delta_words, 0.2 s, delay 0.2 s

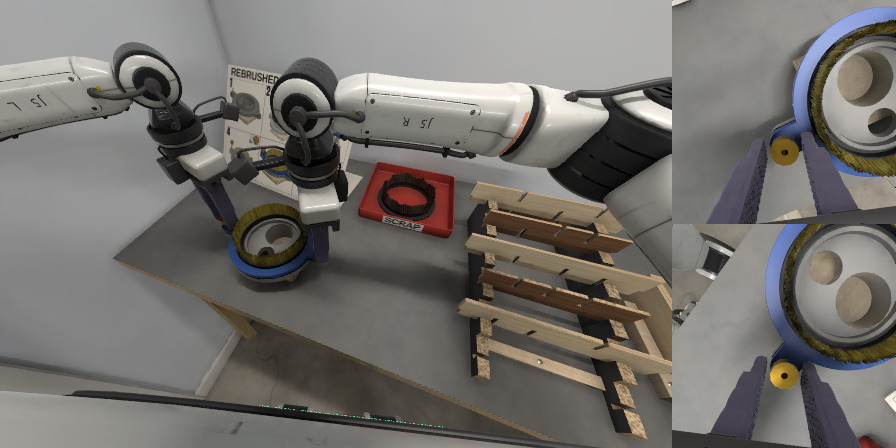R -30 348 246, 0 100 0, -19 0 98, 36. L -233 349 321, 0 100 0, 79 0 -61, 37. Base. Head 5 49. Camera 446, 0 76 66, 100 0 0

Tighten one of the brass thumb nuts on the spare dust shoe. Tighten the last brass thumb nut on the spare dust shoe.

R right 0 ccw 51 L right 0 ccw 51 B500500500 E500500
